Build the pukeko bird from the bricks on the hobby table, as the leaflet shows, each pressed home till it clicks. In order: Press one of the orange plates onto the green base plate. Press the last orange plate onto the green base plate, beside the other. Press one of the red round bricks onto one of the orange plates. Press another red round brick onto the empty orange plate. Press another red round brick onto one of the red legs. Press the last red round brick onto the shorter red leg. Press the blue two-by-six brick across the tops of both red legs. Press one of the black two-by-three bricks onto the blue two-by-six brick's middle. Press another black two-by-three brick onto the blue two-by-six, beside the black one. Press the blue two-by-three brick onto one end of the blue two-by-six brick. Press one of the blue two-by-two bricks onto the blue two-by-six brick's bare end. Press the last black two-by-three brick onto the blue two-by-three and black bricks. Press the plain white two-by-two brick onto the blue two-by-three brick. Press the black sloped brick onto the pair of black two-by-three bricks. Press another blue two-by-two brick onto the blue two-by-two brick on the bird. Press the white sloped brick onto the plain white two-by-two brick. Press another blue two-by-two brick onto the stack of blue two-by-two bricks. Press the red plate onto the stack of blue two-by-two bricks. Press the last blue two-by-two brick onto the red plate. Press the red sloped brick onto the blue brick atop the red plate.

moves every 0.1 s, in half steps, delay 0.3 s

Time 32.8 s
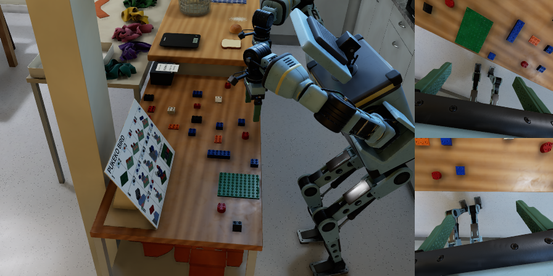C538 R559728668500600500484500599110e608673728 L541715560500600500484500599110e598681512

hold
R502508506 L502504496
R505520516 L505512490
R510542531 L511524477
R515566547 L516536465500500500460
R520582559 L519544457500500500460
R520586565500500500460 L521548455500500500460
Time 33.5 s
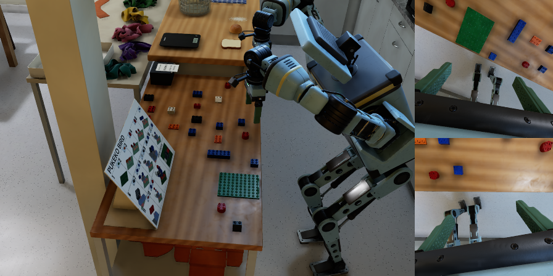C538 R560731670500600500484500599110e608674730 L542716558500600500485500599110e598682511

R520588567500500500460 L523550452500500500463
R520590567502500500460 L523550452e529522452
R520578557502500500463 L519542459
R515558541 L514530469
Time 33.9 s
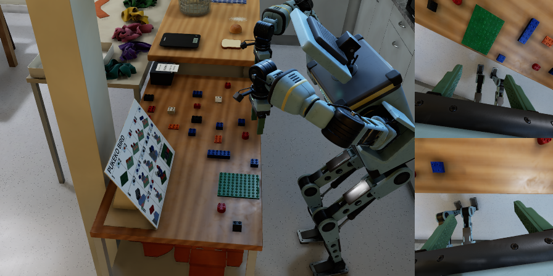C538 R564748683500600499484501599096e612688741 L546726549499600500485499599067e602687500

R512546533 L512526475
R510544531 L511524477
R510548533e512666503 L512526475
R513558541e525666488 L514532469
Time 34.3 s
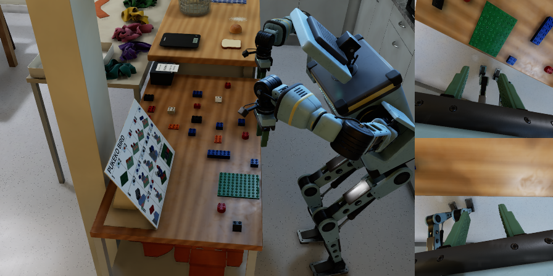C538 R568763694500600500484500599052e617711752 L550734541499600500485500599052e607691492

R515566549502502498500 L516536465
R496564534e527578484 L517540459
R469556510e496518494 L521546455
R455534489 L518540463
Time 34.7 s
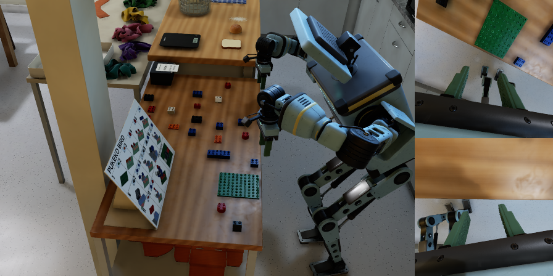C538 R570776703500600499484501599052e623751751 L553742534500600500485500599052e612696485

R458510477 L510528473
R462498474 L509520481
R464496474e453488489 L509520481
R464498470e450524477 L509520479
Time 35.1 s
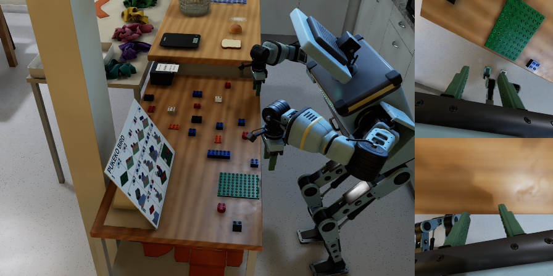C538 R562784702500600500485500599052e619749751 L557750526500600500485500599052e618701479

R451496459 L512528473
R434494446 L518536465
R422490435e403538430 L517542461e531518480
R415490429e403508432 L517542459
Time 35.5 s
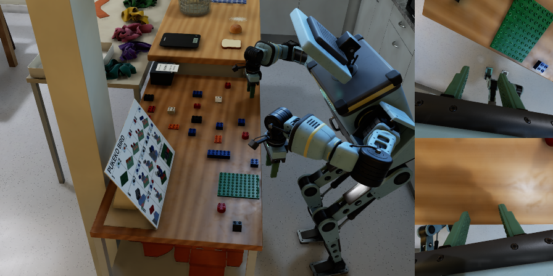C538 R556783697500600500485500599052e611749748 L559754523500600500485500599052e620704477

R413490431e410492434 L516532467
R411492430e415488429 L511524477
R411490430500500502500e423486425 L505512490
R409490430e429486418 L502506496
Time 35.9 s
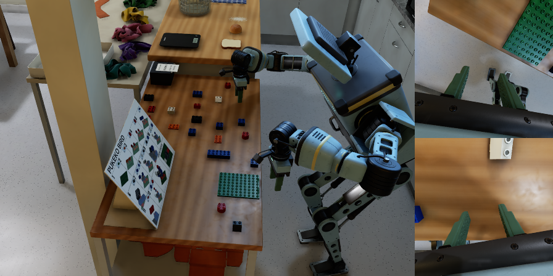C538 R536781681501600500485500599052e586757730 L563763514500600500485500599052e628709472

R411492432
R413492431
R415492431500502502500 L500498500
R422494437
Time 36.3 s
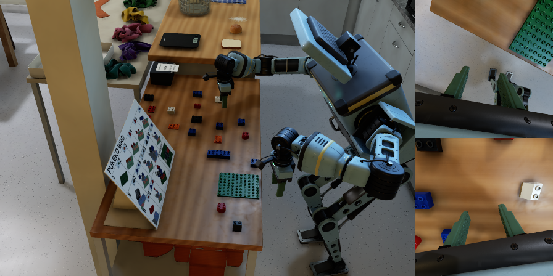C538 R520779668501600500485500599052e574755717 L564765512500600500485500599052e629710471

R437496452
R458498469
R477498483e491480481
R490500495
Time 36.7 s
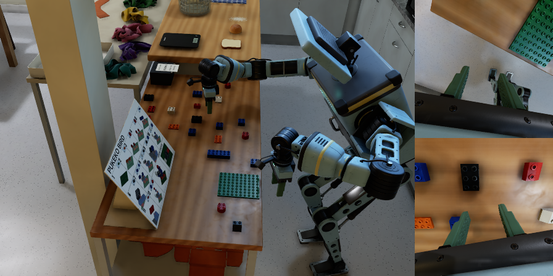C538 R502778654501600501486499599052e562750698 L564765512500600500485500599052e629710471

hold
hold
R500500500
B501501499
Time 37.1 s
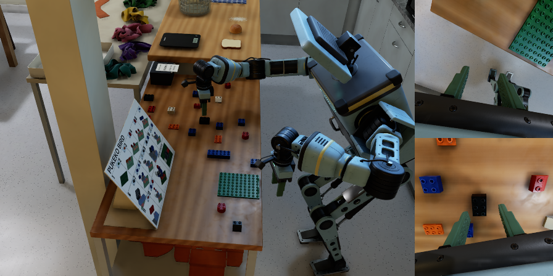C538 R498777651500600500486500599052e559745691 L564765512500600500485500599052e629710471

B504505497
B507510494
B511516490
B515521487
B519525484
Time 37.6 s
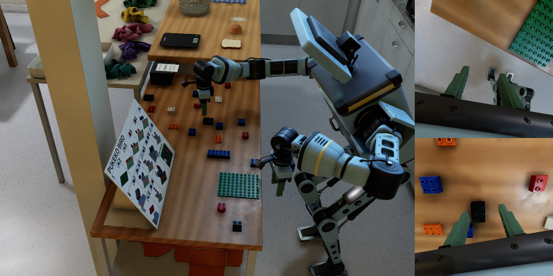C538 R498777651500600500486500599052e559746691 L563764512500600500485500599052e628710470

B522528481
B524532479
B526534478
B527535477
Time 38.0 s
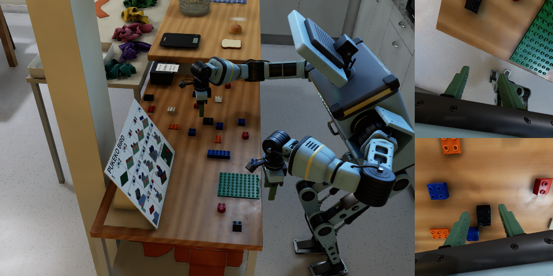C538 R495777648500600500490500599052e557746686 L555765506500600500489500599052e618710463

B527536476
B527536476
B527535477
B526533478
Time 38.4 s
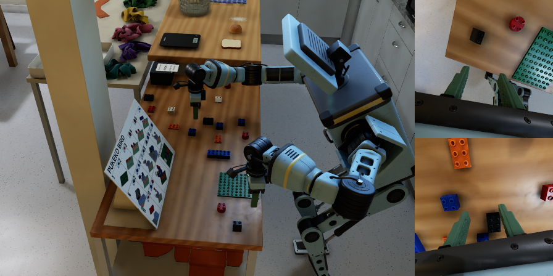C538 R488777643500600500497500600052e553746677 L539765498500600500495500600052e600710451

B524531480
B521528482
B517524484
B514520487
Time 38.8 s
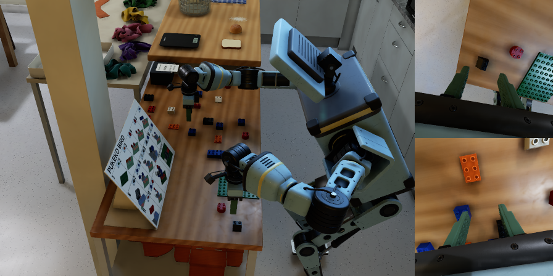C538 R481777639500600500504500600052e548746667 L520765490500600500503500600052e574710437

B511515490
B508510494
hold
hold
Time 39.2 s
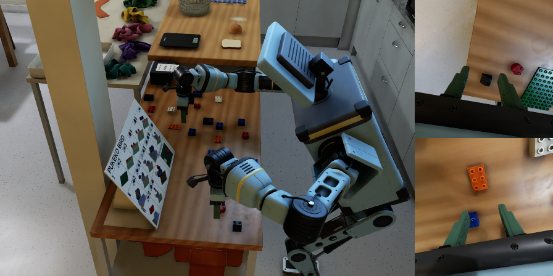C538 R476777636500600500509500600052e545746661 L509765486500600500507500600052e562710431

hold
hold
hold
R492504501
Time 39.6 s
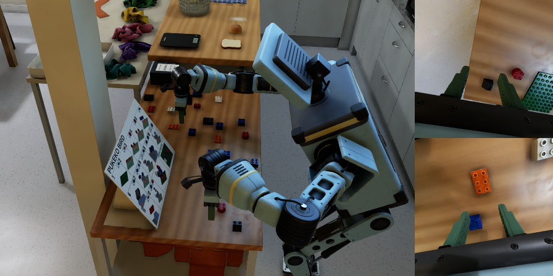C538 R475777636500600500509500600052e544746661 L506765485500600500508500600052e561710430

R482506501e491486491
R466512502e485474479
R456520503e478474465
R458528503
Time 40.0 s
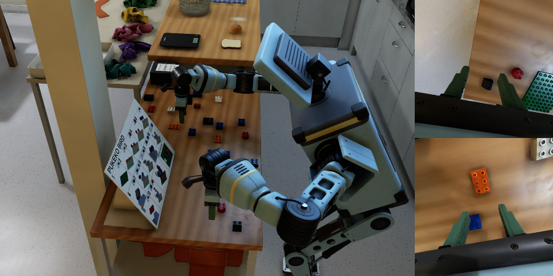C538 R474778636500600500509500600052e543744660 L507765485500600500508500600052e561710430

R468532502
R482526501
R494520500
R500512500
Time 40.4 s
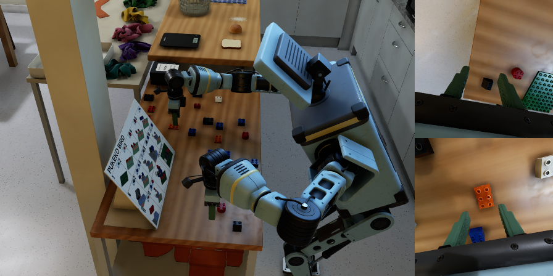C538 R467782636500600500510500600052e540741654 L507765485500600500508500600052e561710430

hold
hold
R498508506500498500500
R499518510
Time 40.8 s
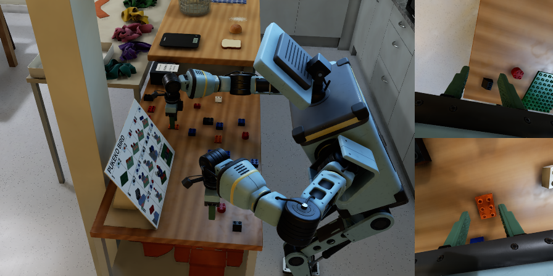C538 R464786636500600500510500600052e539742651 L507765485500600500508500600052e561710430

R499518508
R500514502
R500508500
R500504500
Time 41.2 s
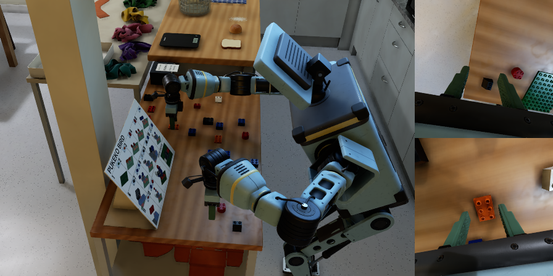C538 R464789638500600500509500600052e539743651 L507765485500600500508500600052e561710430

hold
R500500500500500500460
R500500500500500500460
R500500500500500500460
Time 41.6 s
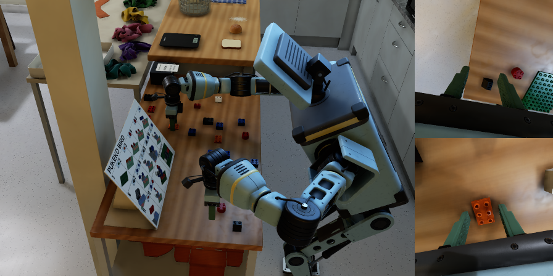C538 R464790638500600500509500600052e539743651 L507765485500600500508500600052e561710430

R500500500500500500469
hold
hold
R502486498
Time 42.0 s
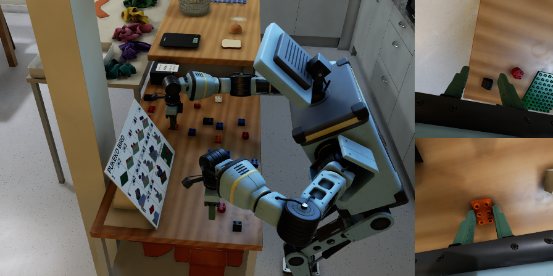C538 R464790638500600500509500600030e539743651 L507765485500600500508500600052e561710430

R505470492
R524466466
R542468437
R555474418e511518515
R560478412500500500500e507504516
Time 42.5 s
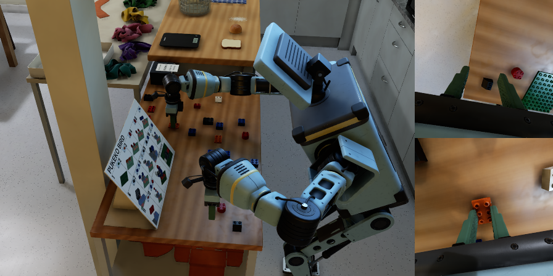C538 R465786636500600500509500600024e540743653 L507765485500600500508500600052e561710430

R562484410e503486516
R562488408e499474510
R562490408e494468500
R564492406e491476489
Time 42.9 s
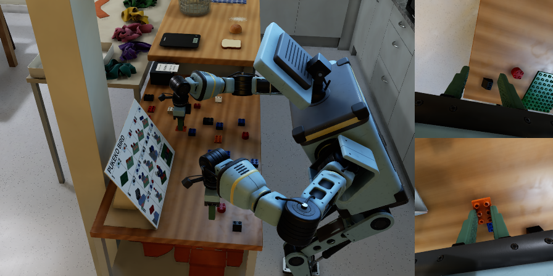C538 R475781621499600501508500600024e542745656 L507765485500600500508500600052e561710430

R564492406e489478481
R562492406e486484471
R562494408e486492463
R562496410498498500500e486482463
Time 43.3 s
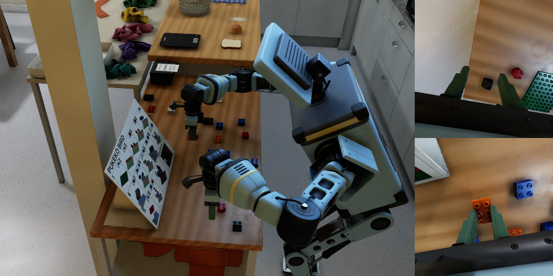C538 R491779599500600501508499600024e540738655 L507765485500600500508500600052e561710430

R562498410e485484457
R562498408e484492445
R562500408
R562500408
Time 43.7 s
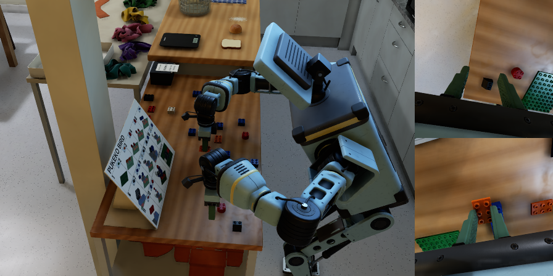C538 R503778582500600500508500600024e537736649 L507765485500600500508500600052e561710430

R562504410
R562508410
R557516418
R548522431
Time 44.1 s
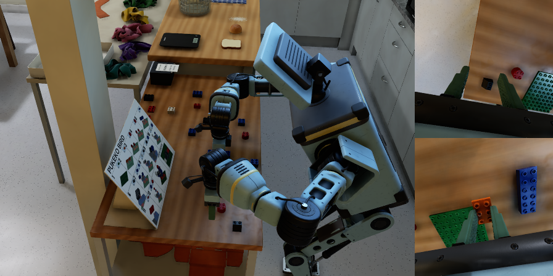C538 R516777562500600500508500600024e534735636 L507765485500600500508500600052e561710430

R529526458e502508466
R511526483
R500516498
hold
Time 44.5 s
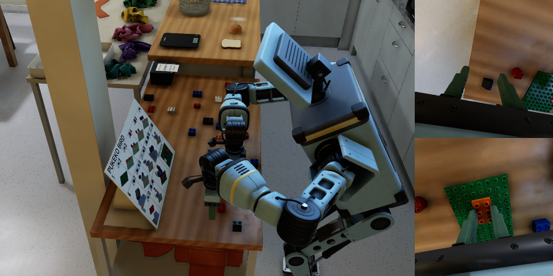C538 R528781545500600500508500600024e534738620 L507765485500600500508500600052e561710430

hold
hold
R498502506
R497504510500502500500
